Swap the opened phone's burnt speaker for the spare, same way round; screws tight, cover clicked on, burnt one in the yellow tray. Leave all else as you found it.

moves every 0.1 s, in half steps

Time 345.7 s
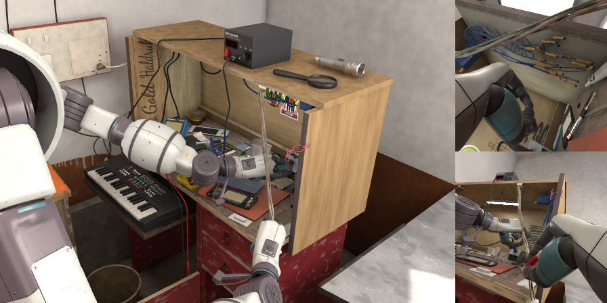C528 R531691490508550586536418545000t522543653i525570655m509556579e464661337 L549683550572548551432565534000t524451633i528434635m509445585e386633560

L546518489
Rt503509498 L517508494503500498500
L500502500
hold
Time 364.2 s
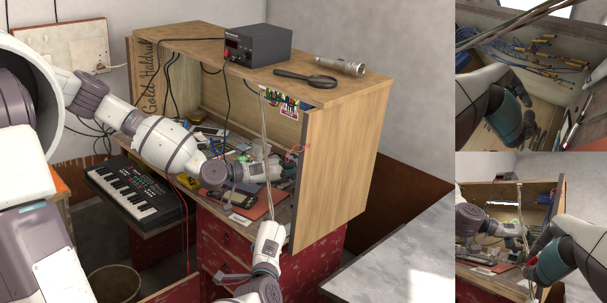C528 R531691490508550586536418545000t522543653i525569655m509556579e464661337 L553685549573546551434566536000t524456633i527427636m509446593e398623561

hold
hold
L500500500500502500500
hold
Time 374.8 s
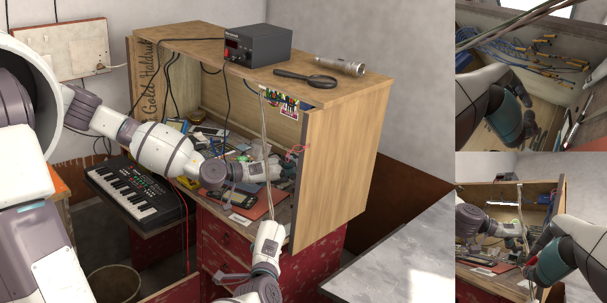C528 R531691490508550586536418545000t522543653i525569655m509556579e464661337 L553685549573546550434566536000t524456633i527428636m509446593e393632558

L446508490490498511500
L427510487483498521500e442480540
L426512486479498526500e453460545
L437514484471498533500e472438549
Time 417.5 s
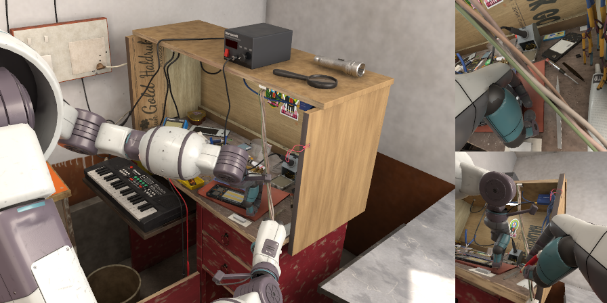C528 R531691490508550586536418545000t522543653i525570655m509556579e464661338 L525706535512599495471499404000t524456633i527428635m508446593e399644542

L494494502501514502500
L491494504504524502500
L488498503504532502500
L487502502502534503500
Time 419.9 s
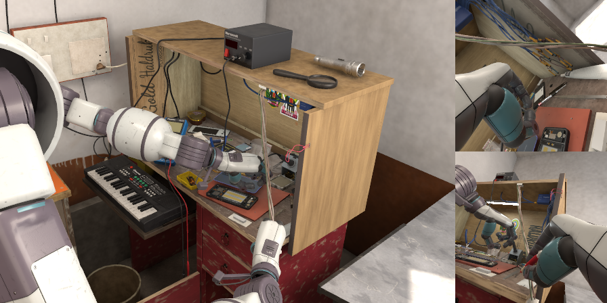C528 R531691490508550586536418545000t522543653i525570655m509556579e464661337 L527689546542583537411546500000t524455633i527428635m508446593e374633564

L525480505538518466500
L541480512534518468500
L557478518531516470500e513550454
L569482517526512474500e532548446
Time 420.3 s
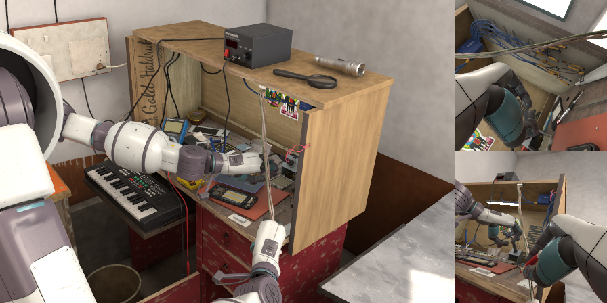C528 R531691490508550586536418545000t522543653i525570655m509556579e464661337 L534684548561563547422559521000t524455633i527428635m508446593e372643556

L570496512524510478500e541552435
L572510501518508484500
L567524492512506490500
L544518491
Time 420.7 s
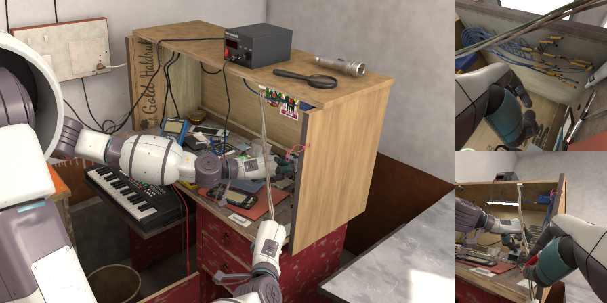C528 R531691490508550586536418545000t522543653i525570655m509556579e464661337 L549683550572547551433565535000t524455633i527428635m508446593e382651544

Rt503509498 L518510495
hold
hold
L470504494495498503500
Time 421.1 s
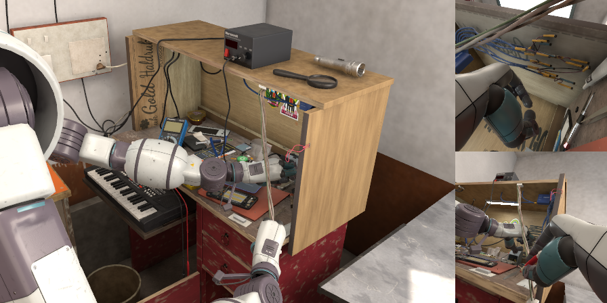C528 R531691490508550586536418545000t523543653i525570655m509556579e464661338 L553684549573546551434566536000t524455633i527428635m508446593e385652542

L442508488488494508500
L426512486481492515500e441486541
L433508484479490519500e457460559
L440514484471486526500e478440569
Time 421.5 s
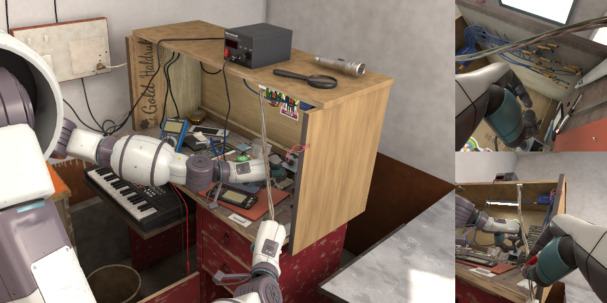C528 R531690490508550586536418545000t523543653i525570655m509556579e464661338 L540686546566557549427563525000t524455633i527428635m508446593e374649549

L448522482466484532500e494438564
L455518482464482536500e509440554
L463518479462482537500e517446541
L470514476461482535500e528452532
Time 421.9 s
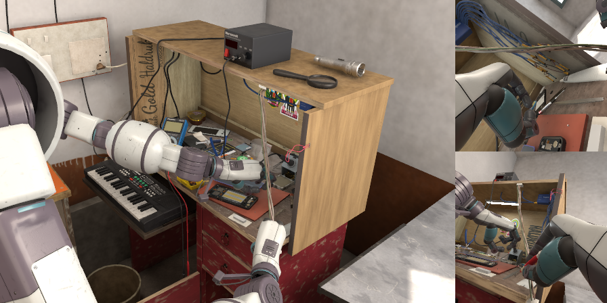C528 R531691490508550586536418545000t523543653i525570655m509556579e464661338 L529692542545580538412548502000t525455633i527428635m508446593e374639559

L477512479461480535500
L481512479462480537500
L484512479464480536500
L486514483465478530500
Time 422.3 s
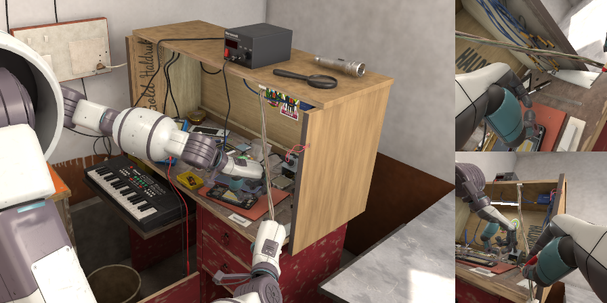C528 R531691490508550586536418545000t523543653i525570655m509556579e464661338 L524695537523595522405527482000t525455633i527428635m508446593e381632562

L490514488469472522500e532494494
L496510493478462514500e529510481
L499508498484454505500e525526469
L501510497489448502500e523534461
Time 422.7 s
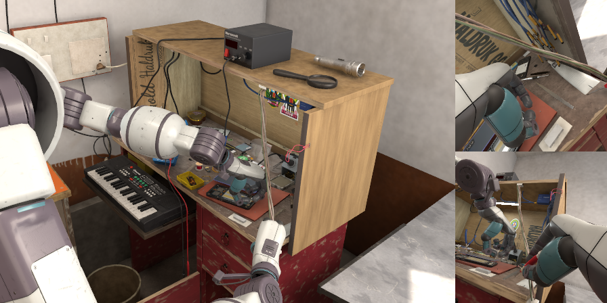C528 R531691490508550586536418545000t523543653i525570655m509556579e464661337 L521698534507600505412508454000t525455633i527428635m508446593e386634559

L500510500491446501500e524534460
L502508499493448500500e528532458
Rt501509497 L501510502493448500500e529530457
L501510502493446500500e531528456
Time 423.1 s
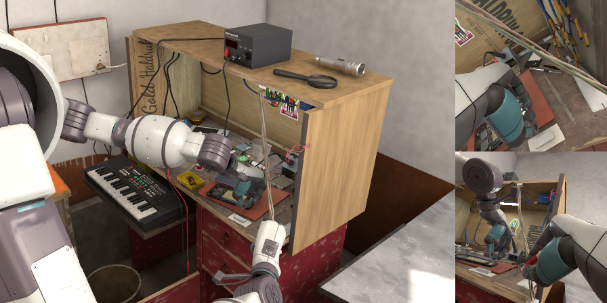C528 R531691490508550586536418545000t523543653i525570655m509556579e464661338 L521700534505600500434503425000t524455633i527428635m508446593e390641551

L501510502493446500500e535526456
L501512502493448500500
L501512502494454502500
L501514502497470502500
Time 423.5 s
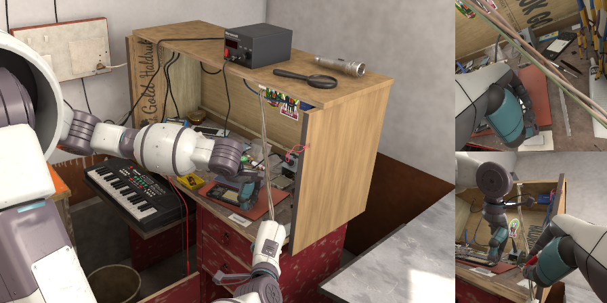C528 R531691490508550586536418545000t523543653i525570655m509556579e464661337 L521702534506600495465498406000t524455633i527428635m508446593e396646542

L503514501500488500500
L501512502
hold
hold
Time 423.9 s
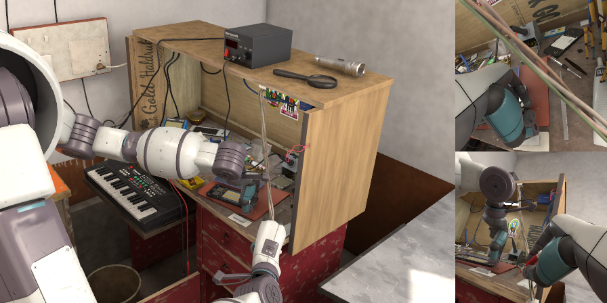C528 R531691490508550586536418545000t523543653i525570655m509556579e464661337 L521705534506600495470497405000t524455633i527428635m508446593e397647540

hold
L506500498
L513500498
L516502499
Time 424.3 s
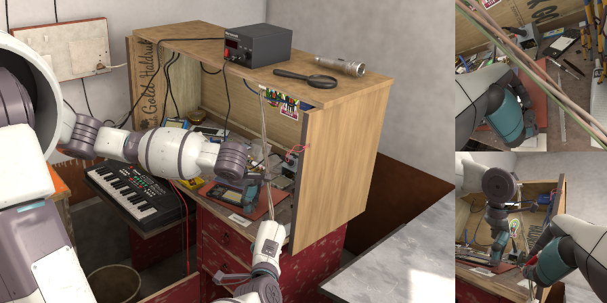C528 R531691490508550586536418545000t523543653i525570655m509556579e464661337 L523705534506600495470497405000t524455633i527428635m508446593e399647539

L514504500
L509504499
L504504499
hold
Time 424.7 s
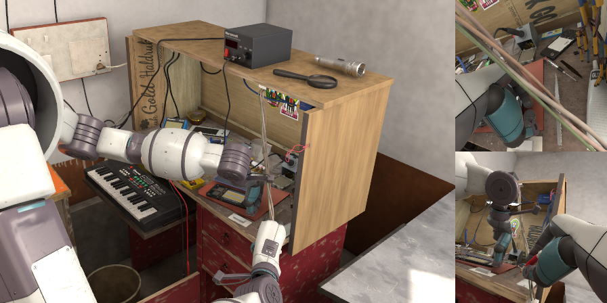C528 R531691490508550586536418545000t523543653i525570655m509556579e464661337 L525705534506600495470497405000t524455633i527428635m508446593e400647538

hold
hold
hold
L500504500
L499506498
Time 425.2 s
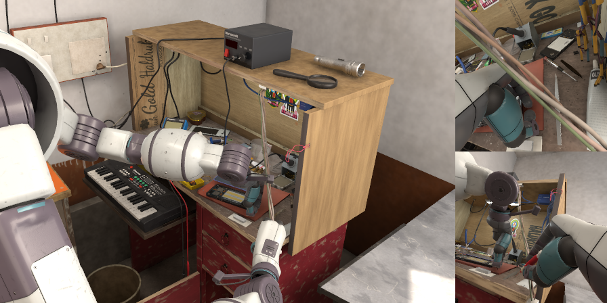C528 R531691490508550586536418545000t523543653i525570655m509556579e464661337 L525706534506600495470498405000t524455633i527428635m508446593e400647538

L499508498
L500506500
L500506500
hold
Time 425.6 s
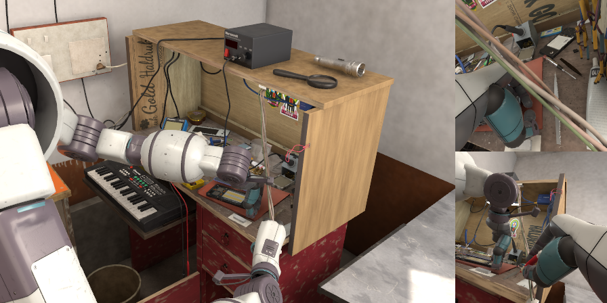C528 R531691490508550586536418545000t523543653i525570655m509556579e464661337 L524707534506600495470498405000t524455633i527428635m508446593e400647538

L500504500
hold
L500504500
L500500500
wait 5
L499500498i500500501
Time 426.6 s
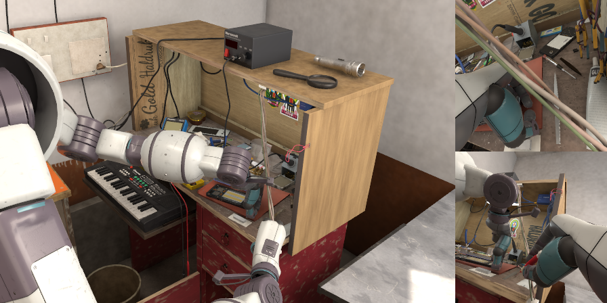C528 R531691490508550586536418545000t523543653i525570655m509556579e464661337 L524707534506600495470498405000t524455633i527428635m508446593e400647538

Rt500509498
L498500497
L498502497
L499502496500502500500
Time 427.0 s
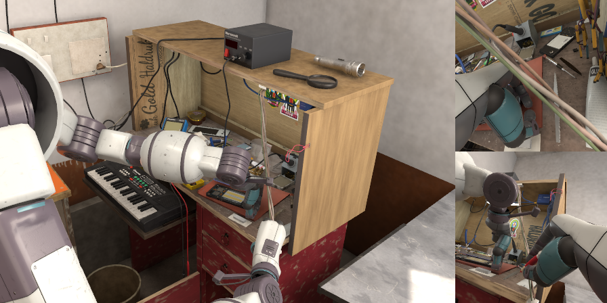C528 R531691490508550586536418545000t522543653i525570655m509556579e464661337 L524707533506600496470498405000t524455633i527428636m508446593e400648538

L499502496498504501500
L499502496498506501500
L501502497500508500500i500501499
L501502497500510500500
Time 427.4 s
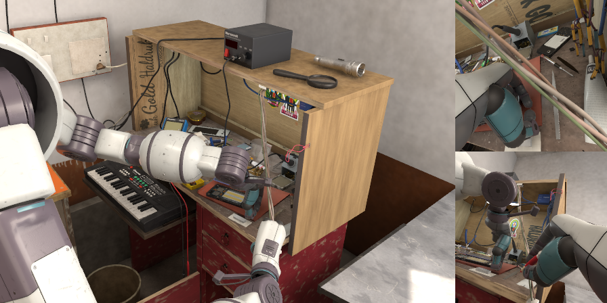C528 R531691490508550586536418545000t522543653i525570655m509556579e464661338 L524707532506600495465497406000t524455633i527428635m508446593e399648538

L501500497498510501500
L502500499498508501500
L502500499500508500500
L500500500500512500500
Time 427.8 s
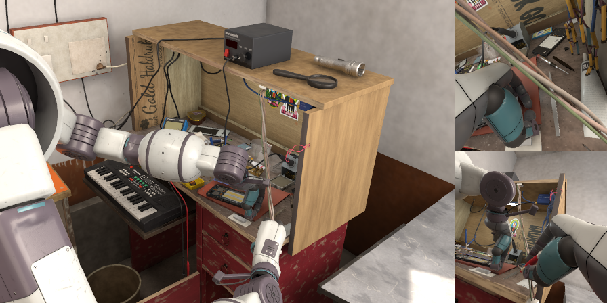C528 R531691490508550586536418545000t522543653i525570655m509556579e464661337 L524707532505600494459497409000t524455633i527429635m508446593e398647539

L499500498498518501500
L499500498498522501500
L499500498500522500500
L499500498500522500500
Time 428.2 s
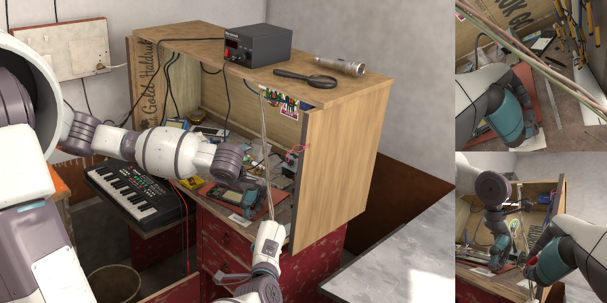C528 R531691490508550586536418545000t522543653i525570655m509556579e464661337 L524707532503600494446496416000t524455633i527429635m508446593e396646542

L499500498497522499500e485488521
L500498500497514499500
hold
L500500500
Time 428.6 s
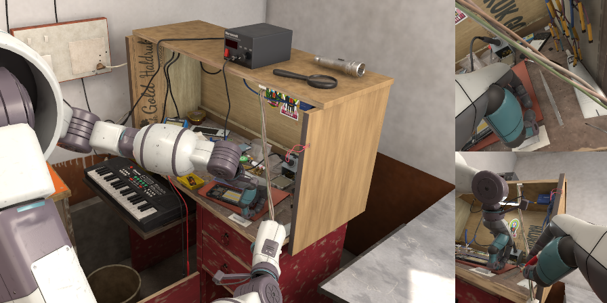C528 R531691490508550586536418545000t522543653i525570655m509556579e464661338 L524707532503600492440495420000t524455633i527429635m508446593e394644545

L500500500500500500500
hold
hold
hold
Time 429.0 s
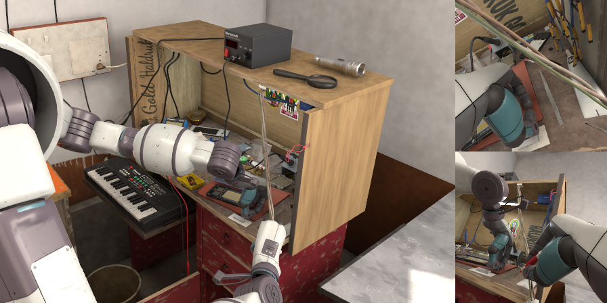C528 R531691490508550586536418545000t522543653i525570655m509556579e464661337 L524707531503600492440496420000t524455633i527429635m508446593e394644545

hold
L501500502
hold
Rt502509497 L502500503
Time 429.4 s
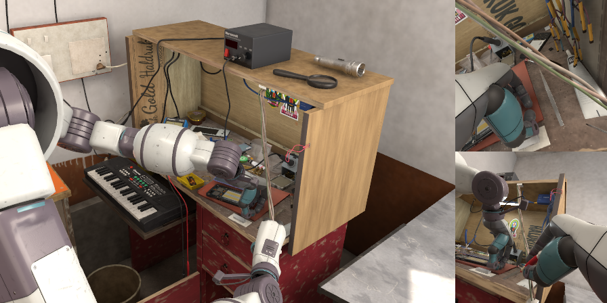C528 R531691490508550586536418545000t522543653i525570655m509556579e464661338 L524707532503600492440496420000t524455633i527429635m508446593e394644545

L501500502
hold
hold
hold
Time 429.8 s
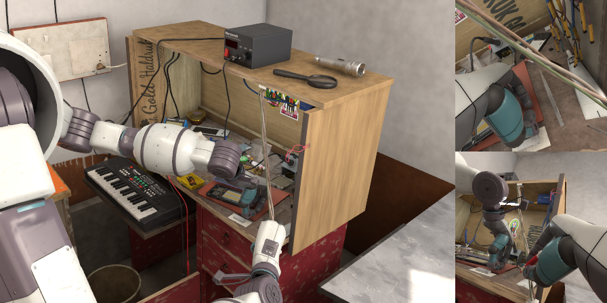C528 R531691490508550586536418545000t522543653i525570655m509556579e464661338 L524707532503600492440496420000t524455633i527429635m508446593e394644545

hold
hold
L500498500
L500496500
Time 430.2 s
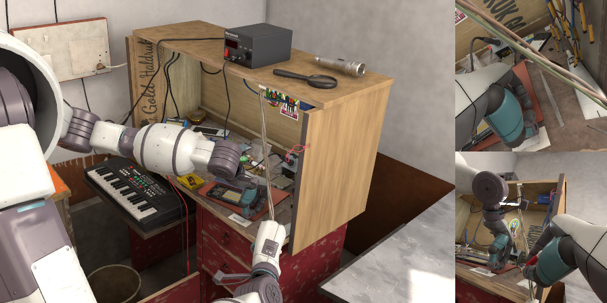C528 R531691490508550586536418545000t522543653i525570655m509556579e464661337 L524707532503600492440496420000t524455633i527429635m508446593e394644545

L500494500
L500494500
L500492500
L498490501
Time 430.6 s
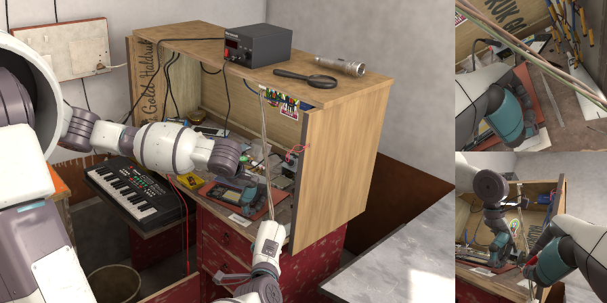C528 R531691490508550586536418545000t522543653i525570655m509556579e464661337 L524706532503600492440496420000t524455633i527429635m508446593e394644545

L489492505502494496500
L482498509505490492500
L484502505505492492500
hold
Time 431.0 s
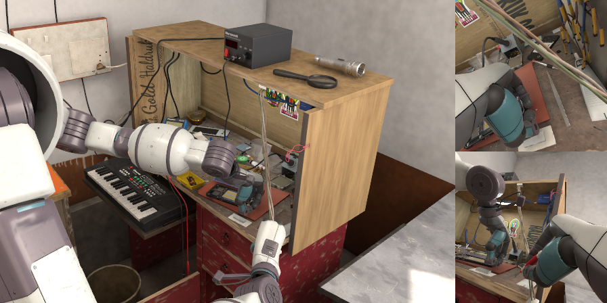C528 R531691490508550586536418545000t522543653i525570655m509556579e464661337 L522705533507600495443500418000t524455633i527429635m508446593e391645546

L500500500
hold
hold
hold
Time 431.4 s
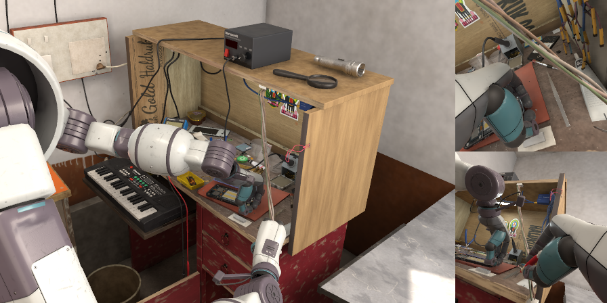C528 R531691490508550586536418545000t522543653i525570655m509556579e464661338 L522705533507600495443500418000t524455633i527429635m508446593e391646546

L500494500502520503500
L502488499505542504500e486470538
L501484502505554504500
L500484500505554504500
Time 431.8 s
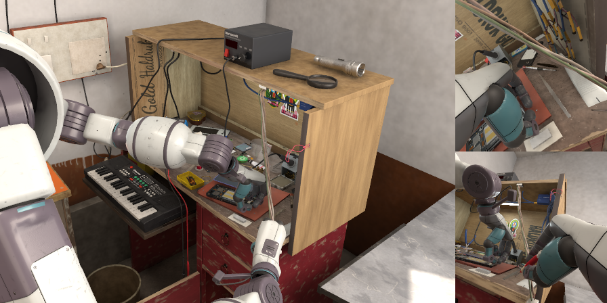C528 R531691490508550586536418545000t522543653i525570655m509556579e464661338 L522703533503600497423501436000t524455633i527429635m508446593e389641551

L501486502505554504500
L502484503507554503500
L500480514512546497500e482462538
L499474524520536487500e471470536
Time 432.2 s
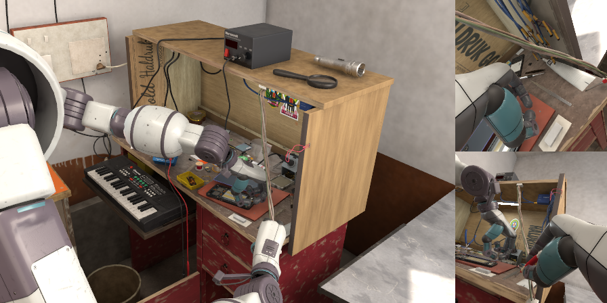C528 R531691490508550586536418545000t522543653i525570655m509556579e464661338 L522699535503600504406505466000t524455633i527429635m508446593e387634559

L499470539530528476500
L499470543534522468500
L504470536536520467500
L511472524538520466500
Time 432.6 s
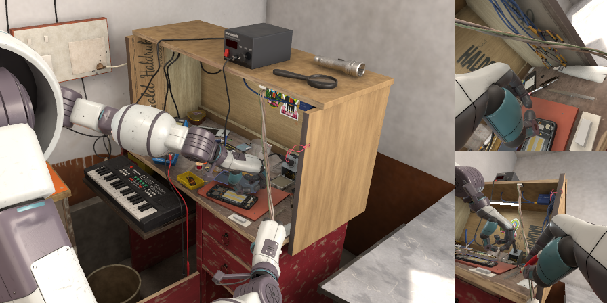C528 R531691490507550586536418545000t522543653i525570655m509556579e464661337 L523694543523595523405527483000t524455633i527429635m508446593e377633563

L518474512539520465500e464530488
L520478506538518463500e467540479
L524478504538518463500
L527480504538518466500
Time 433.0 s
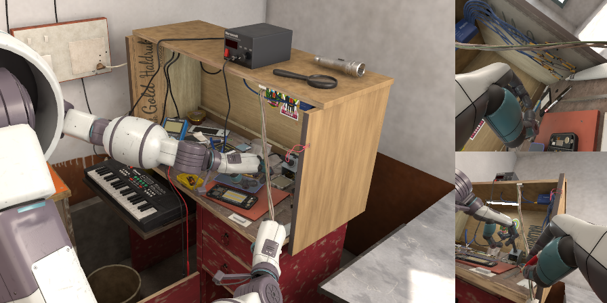C528 R531691490507550586536418545000t522543653i525570655m509556579e464661337 L529687546551575543415553509000t525455633i527429635m508446593e371640559

L541476512534518468500
L557476518531516470500
L567482519529512474500e531554434
L571494511524510478500e541568409
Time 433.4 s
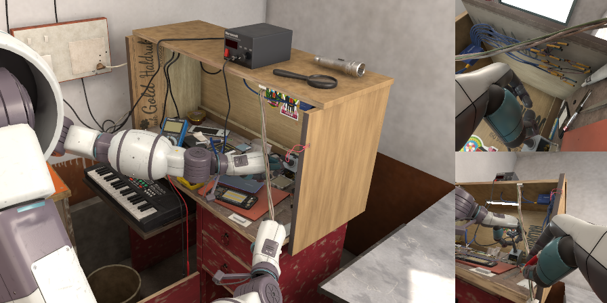C528 R531691490508550586536418545000t522543653i525570655m509556579e464661337 L542682550568554550428563529000t525455633i527429635m508446593e373650549

L568506501518508484500e548570395
L561526494511506491500e552554404
L545520492506502494500e543526441
L523512495502500496500
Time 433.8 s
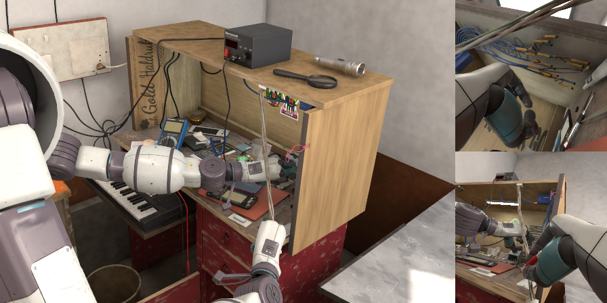C528 R531691490508550586536418545000t522543653i525570655m509556579e464661337 L553685549573546551434566536000t525455633i527429635m508446593e383659533

hold
hold
hold
hold
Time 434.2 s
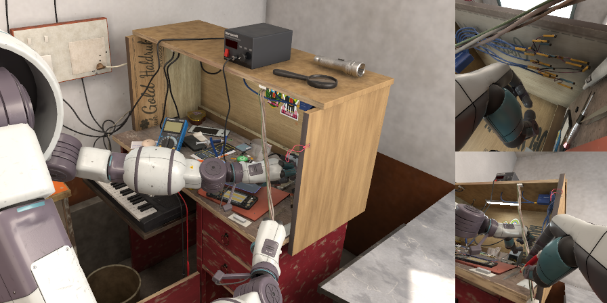C528 R531691490508550586536418545000t522543653i525570655m509556579e464661338 L553685549573545551434566536000t525455633i527429635m508446593e383660532

L478502495496500505500e476502511
L454504492492500510500e455486541
L439506490487500513500e449460579
L439504490483500518500e457432602
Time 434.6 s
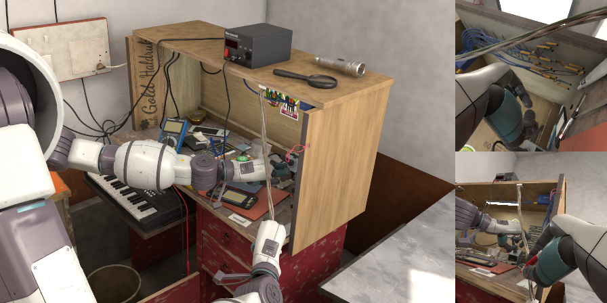C528 R531691490508550586536418545000t522543653i525570655m509556579e464661337 L546685547571551549431564533000t525455633i527429635m508446593e376657540

L438516485478502524500e465424601
L445518485472502530500e482410597
L451520484468500535500
L459518484466500539500
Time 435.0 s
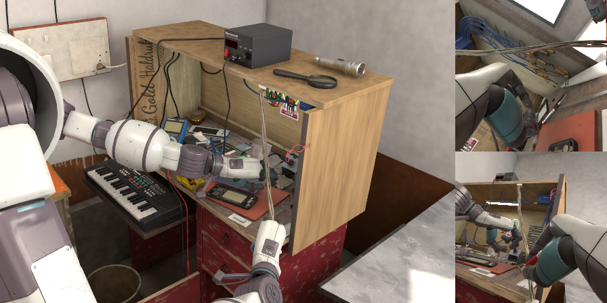C528 R531691490508550586536418545000t522543653i525570655m509556579e464661338 L532690543556574536418553521000t525455633i527429635m508446593e372640558

L464524481463502543500
L475524480462502544500
L484526482462500544500
L488528482462500544500
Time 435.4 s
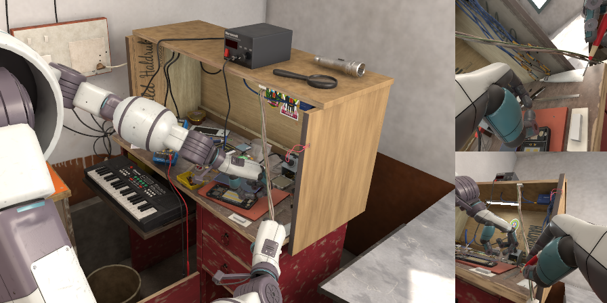C528 R531691490508550586536418545000t522543653i525570655m509556579e464661338 L526697538532594514405531511000t525455633i527429635m508446593e380620571

L493526485462500541500e582380528
L497522492468500535500
L503522501474500529500
L505522504479500526500
